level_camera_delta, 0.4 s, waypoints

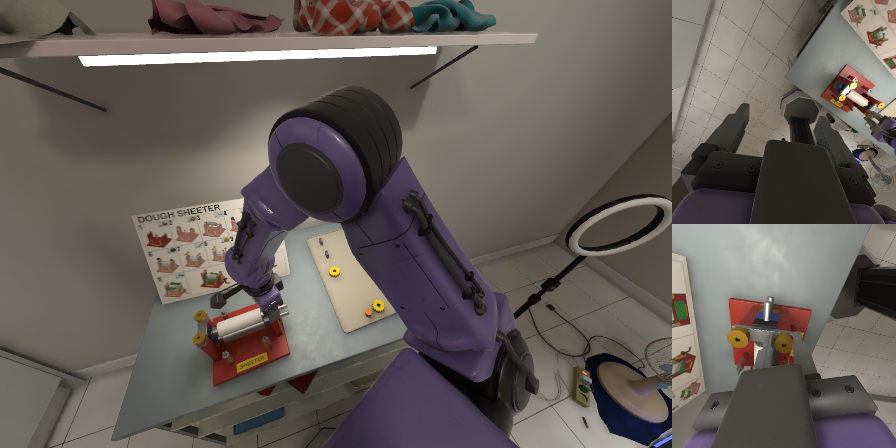R -171 563 284, 0 100 0, 66 0 -75, 26. L -559 243 83, 0 100 0, 74 0 67, 94. Base. Head -42 42. Camera 717, 0 67 74, 100 0 0

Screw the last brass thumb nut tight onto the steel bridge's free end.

R500500500500516500474 L500500500 B500500500 E500500
